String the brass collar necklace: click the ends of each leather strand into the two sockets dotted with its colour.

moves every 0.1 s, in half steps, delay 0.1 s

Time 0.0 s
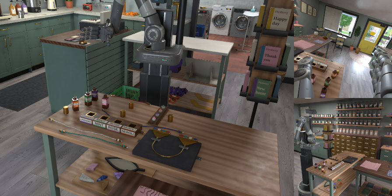C525 R423591661472507404406477526152t500408676i530590678m500590678r470590678e474496702

hold
Ri500503499r500503499
Ri500513494r500513494
Ri500520490r500520490
Ri500528482r500528482
Ri500522485r500522485
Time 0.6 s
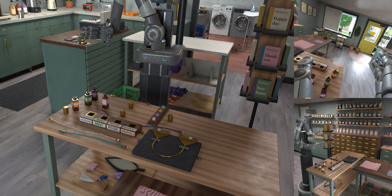C525 R423591661472507404406477526152t500408676i530605672m500590678r470605672e474496702

Ri500515489r500515489
Ri500508494r500508494
hold
hold
B500500503
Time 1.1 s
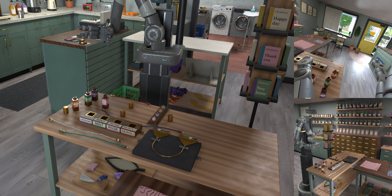C525 R423591661472507404406477526152t500407676i530624657m500590678r470624657e474496702

B501500510
B502500520
B502500531
R501500498 B502500540
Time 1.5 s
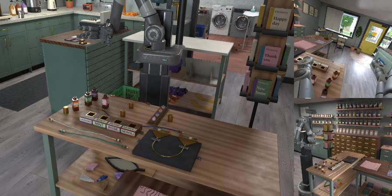C525 R424591658475507403406477523152t500407676i530625657m500590678r470625657e474496700

B503500549
B504500556
B505500563
B505500569
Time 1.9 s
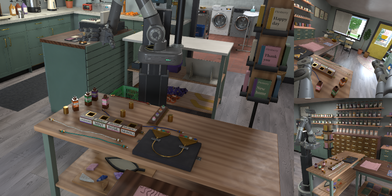C525 R432591644489507401403477509152t500407676i530625657m500590678r470625657e475496692

B505500574
B505500577
R501500498 B506500579
B506500579
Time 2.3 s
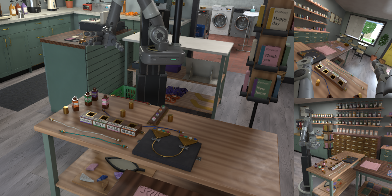C525 R447591623511507401404477487152t500407676i530625657m500590678r470625657e478496680

B506500579
B505500578
B505500575
B505500570
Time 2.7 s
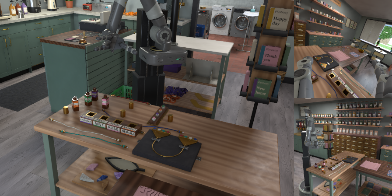C525 R468591606535507406409477465152t500407676i530625657m500590678r470625657e485496669

B505500564
R498500501 B504500557
B504500550
B503500541
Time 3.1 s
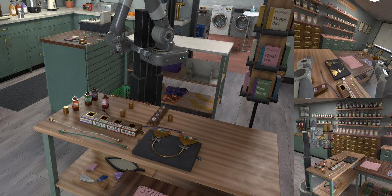C525 R488591596552507415418476448152t500407676i530625657m500590678r470625657e492496660

B502500532
B502500523
R499500502 B501500512
R498500501 B501500501
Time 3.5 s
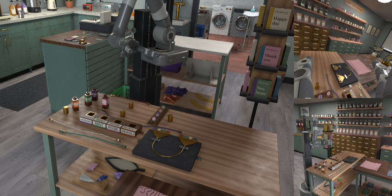C525 R500591592561507421424477439152t500407676i530625657m500590678r470625657e497496657

B502500489
B505500476
R500500500 B507500464
B510500454
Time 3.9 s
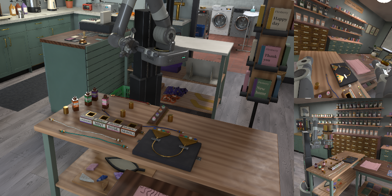C525 R497591592559507419422477441152t500407676i530625657m500590678r470625657e496496657

B512500444
B513499436
R500500500 B514499430
B516499427
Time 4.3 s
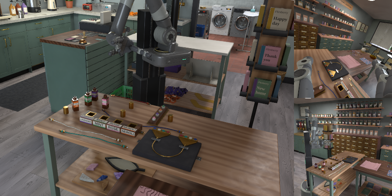C525 R483591593545507411414476455152t500407676i530625657m500590678r470625657e493496658

B516499425
B516499425
B515499428
B514499432
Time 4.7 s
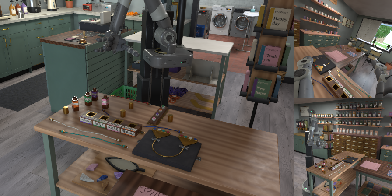C525 R466591599523507403406476476152t500407676i530625657m500590678r470625657e489496659

B513499439
B511499448
B509499458
B506500469
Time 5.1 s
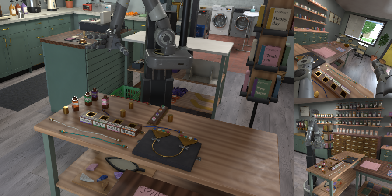C525 R452591607505507400403477494152t500407676i530625657m500590678r470625657e487496661

B504500481
B501500492
R501500498
hold
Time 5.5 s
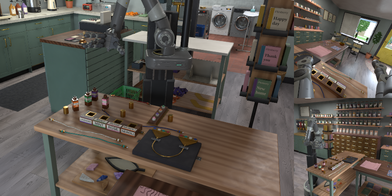C525 R448591610498507400403477500152t500407676i530625657m500590678r470625657e486496662

hold
Rt500501500m500499500
R499502502502502499500t500509500m500491500
R495506505504506499500t500512500m500488500
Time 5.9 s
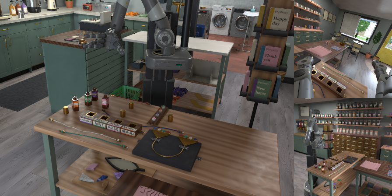C525 R448591610498507400403477500152t500408676i530625657m500589678r470625657e486496662

R487514512508512498500t500511500m500489500
R477522521514518498500t500509499m500490499
R459532532520528496500t500507499m500489499
R444540539523536493500t500507499m500489499
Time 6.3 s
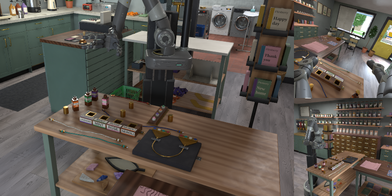C525 R443595614487515402403478509129t500422676i530625657m500574678r470625657e488495662

R433546544527540492500t500507500m500488500
R426550546528542490500t500507500m500487500
R424550540530542487500t500508500m500487500
R426550531529544485500t500508500m500487500
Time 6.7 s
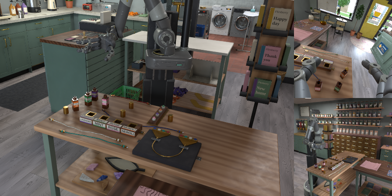C525 R428606623462534414408480533107t500429676i530625657m500559678r470625657e491494659

R432550517529544484500t500509500m500487498
R441550504528544482500t500509500m500488493
R456550490528544482500t500510500m500488487
R474550480526544480500t500510500m500488485
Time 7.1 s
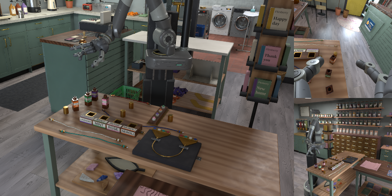C525 R413618627444555438419483557081t500438676i530625657m500543674r470625657e494493653

R493548475523542479500t500510500m500489489
R509546473521540478500t500510498m500489494
R525546478519538478500t500511492m500490498
R538548487516538477500t500512487m500494499
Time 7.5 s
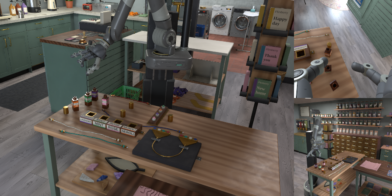C525 R412629622440572465437484576056t500450675i530625657m500529660r470625657e500492645

R549550498515540473500t500512484m500495500
R558550513515540471500t500512488m500496500
R561552526513540471500t500509493m500496500
R563554538510540470500t500507498
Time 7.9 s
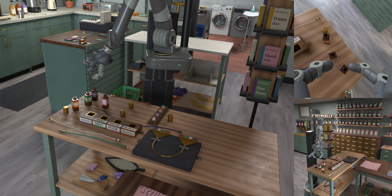C525 R423640624450586490459486590034t500465659i530625657m500523660r470625657e504493635

R561552545508538469500t500506500
R558550552506536469500t500505501
R557548553504536472500t500503500m500499499
R553544547501532475500t500505498i500497503m500492497r500497503
